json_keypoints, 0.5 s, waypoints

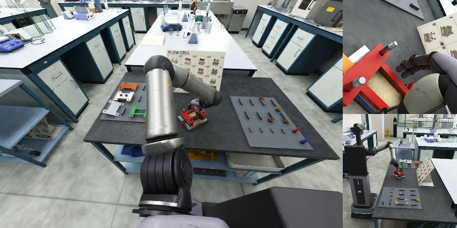R -44 -567 71, -1 1 -100, 58 -81 -1, 64, tips 12 1 105, 20 78 105, 5 78 105, -8 34 55. Base. Head -86 49. Camera 55 -81 603, 5 -66 -75, -100 -7 0
{"arm": {"points": [-43.1, -568.3, 191.0, -69.0, -532.9, 71.6, -19.7, -601.4, 70.5], "thumb": [12.2, 0.7, 104.8], "index": [19.7, 77.6, 105.2], "middle": [5.0, 77.8, 105.4], "ring": [-8.1, 34.0, 55.4]}, "base": [0.0, 0.0, 0.000], "head": [-1.499, 0.852]}

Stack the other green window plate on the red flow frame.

{"arm": {"points": [-28.1, -569.5, 227.1, -51.0, -536.9, 107.6, -7.4, -599.7, 106.6], "thumb": [12.2, 3.7, 104.8], "index": [19.7, 72.7, 105.2], "middle": [5.0, 73.3, 105.4], "ring": [-8.1, 34.0, 55.5]}, "base": [0.0, -0.1, 0.000], "head": [-1.498, 0.851]}
